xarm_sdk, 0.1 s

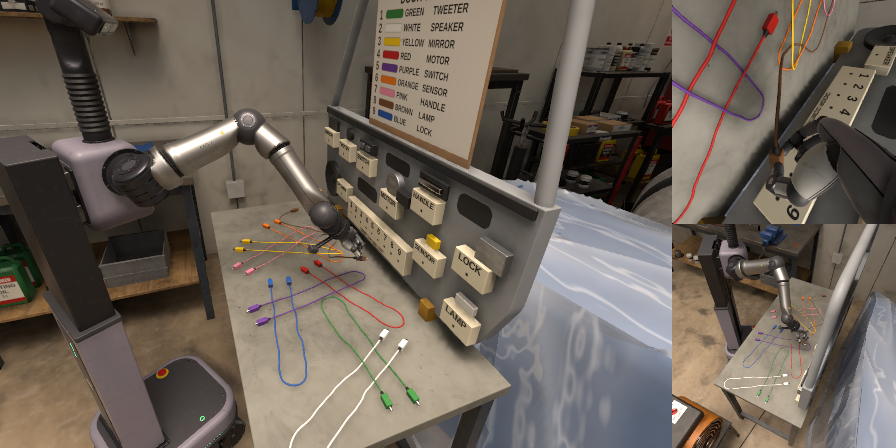R 468 -531 108, 21 -68 -70, 78 55 -30, 4, tips 13 25 91, 15 47 92, 6 37 52, -8 37 47. Base. Camera -236 -987 673, 69 55 -48, 63 -77 3
arm.set_servo_cartesian([468.4, -530.9, 108.0, -156.8, 40.4, 140.4])
arm.set_gripper_position(47)
arm.move_thumb(12.5, 25.3, 91.0)
arm.move_index(15.3, 47.3, 92.2)
arm.move_middle(5.5, 37.4, 52.3)
arm.move_ring(-8.3, 36.6, 46.8)
base.move(0.0, 0.0, 0.0)

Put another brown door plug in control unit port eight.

arm.set_servo_cartesian([474.6, -536.4, 111.0, -153.3, 39.5, 153.1])
arm.set_gripper_position(0)
arm.move_thumb(14.2, 36.7, 85.6)
arm.move_index(18.3, 34.8, 83.7)
arm.move_middle(5.5, 37.5, 52.3)
arm.move_ring(-8.3, 36.7, 46.9)
base.move(0.1, 0.1, 0.0)
